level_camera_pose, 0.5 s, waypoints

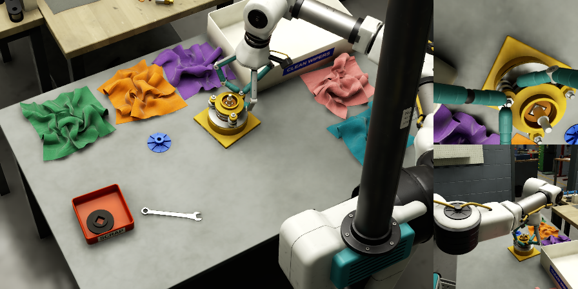R 140 1415 1119, -10 99 -9, -77 -13 -62, 17, tips 0 -6 164, 23 8 182, -13 7 164. Base. Camera 1468, 5 82 57, 100 -6 0
R535854530490599491423487438017t500500500i500500500m500500500 B500500500

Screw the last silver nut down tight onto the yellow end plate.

R534854529490599490415486450018t500501501i500505494m499501501
